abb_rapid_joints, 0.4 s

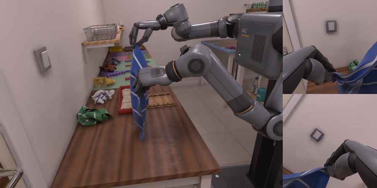R joints 71 48 -57 118 20 -85 77, 630 -24 1196, 53 2 -85, 85 3 53, 0, tips 16 40 124, 24 51 125, 6 49 125, -13 48 121. L joints 19 14 1 122 29 -76 33, 617 174 1076, 30 -56 -78, -95 -11 -29, 0, tips 16 -38 125, 24 -53 126, 6 -52 126, -13 -48 121. Torso joints 663. Base. Camera 632 783 1325, -1 -91 -41, -100 5 -8
T_ROB_R: MoveAbsJ [70.8,48.1,-57.3,118.0,20.0,-84.7,76.9], vmax, fine, tool0;
T_ROB_R: g_MoveTo 0.0;
T_ROB_R: Set_thumb [15.9,40.4,123.6];
T_ROB_R: Set_index [23.8,50.8,125.0];
T_ROB_R: Set_middle [5.6,48.9,124.9];
T_ROB_R: Set_ring [-12.6,47.6,121.2];
T_ROB_L: MoveAbsJ [19.5,13.7,1.4,121.8,29.1,-76.2,32.8], vmax, fine, tool0;
T_ROB_L: g_MoveTo 0.0;
T_ROB_L: Set_thumb [15.7,-38.1,124.9];
T_ROB_L: Set_index [24.0,-52.7,125.5];
T_ROB_L: Set_middle [5.6,-51.6,125.5];
T_ROB_L: Set_ring [-12.6,-47.6,121.2];
Set_torso [663.1];
Set_base [0.0,0.0,0.0];

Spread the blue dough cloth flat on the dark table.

T_ROB_R: MoveAbsJ [73.3,47.3,-56.2,117.7,21.6,-86.5,76.1], vmax, fine, tool0;
T_ROB_R: Set_thumb [20.8,67.4,111.4];
T_ROB_R: Set_index [22.9,33.5,117.2];
T_ROB_R: Set_middle [5.6,39.8,120.1];
T_ROB_R: Set_ring [-13.1,47.5,121.2];
T_ROB_L: MoveAbsJ [16.0,13.0,2.5,119.1,42.3,-70.4,36.9], vmax, fine, tool0;
T_ROB_L: Set_thumb [20.2,-70.7,110.5];
T_ROB_L: Set_index [21.8,-33.3,117.1];
T_ROB_L: Set_middle [5.6,-42.0,120.6];
T_ROB_L: Set_ring [-13.1,-48.1,121.2];
